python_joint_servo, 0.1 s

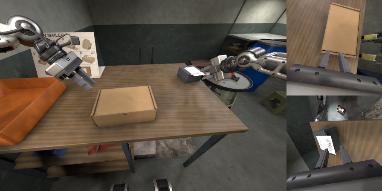R joints 99 71 -103 89 -95 41 -79, 586 -404 97, 70 13 -71, -69 -13 -71, 36. L joints 110 55 -103 95 -55 74 -53, 463 182 149, 0 -50 -87, -100 -1 0, 29. Torso joints 296. Base. Head -5 42. Camera 123 -7 376, 74 -7 -67, -9 -100 0
right.servo_j([1.735, 1.247, -1.800, 1.562, -1.650, 0.722, -1.385])
right.gripper.move(0.036)
left.servo_j([1.925, 0.951, -1.795, 1.657, -0.954, 1.293, -0.917])
left.gripper.move(0.029)
torso.move(0.296)
base.move(0.000, 0.000, 0.000)
head.move(-0.088, 0.732)

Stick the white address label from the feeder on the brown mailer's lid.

right.servo_j([1.692, 1.169, -1.798, 1.465, -1.628, 0.682, -1.409])
left.servo_j([1.926, 0.952, -1.795, 1.659, -0.954, 1.292, -0.916])
head.move(-0.087, 0.731)
